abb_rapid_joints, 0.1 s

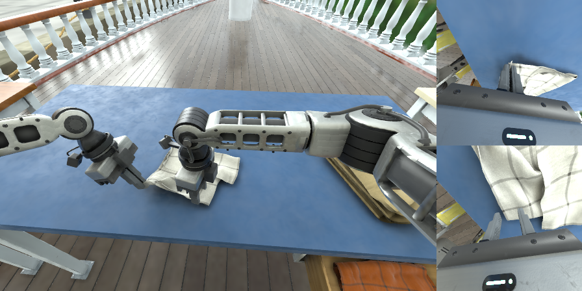R joints 76 4 -92 89 -102 86 11, 375 62 839, -4 1 -100, 96 -29 -4, 36. L joints 75 65 -92 107 100 -64 -62, 393 220 845, -6 -40 -91, 99 -15 0, 3. Torso joints 392. Base. Head 2 45. Camera 121 3 1267, 71 3 -71, 4 -100 0
T_ROB_R: MoveAbsJ [75.5,4.4,-92.1,88.7,-102.1,86.1,11.4], vmax, fine, tool0;
T_ROB_R: g_MoveTo 35.9;
T_ROB_L: MoveAbsJ [74.7,64.6,-92.2,107.0,100.5,-63.9,-62.2], vmax, fine, tool0;
T_ROB_L: g_MoveTo 2.8;
Set_torso [391.7];
Set_base [0.0,0.0,0.0];
Set_head [2.1,45.1];

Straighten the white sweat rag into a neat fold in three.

T_ROB_R: MoveAbsJ [74.3,4.6,-93.2,88.9,-103.4,84.9,12.0], vmax, fine, tool0;
T_ROB_L: g_MoveTo 5.3;
Set_base [0.0,-0.1,0.0];
